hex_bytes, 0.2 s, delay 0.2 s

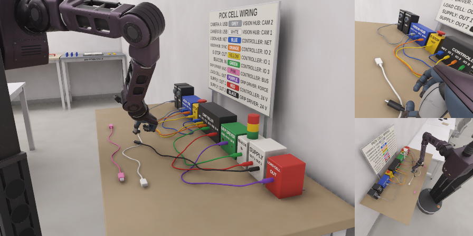R -138 366 997, -29 92 27, 69 0 73, 11, tips 15 23 91, 15 56 92, 5 36 62, -8 34 55, -18 33 50. Base. Camera 417, -1 30 95, 100 2 0

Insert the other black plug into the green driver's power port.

8337EE8E77FB7D07FDE1F800800800800800800800800800800800800800800800800800800
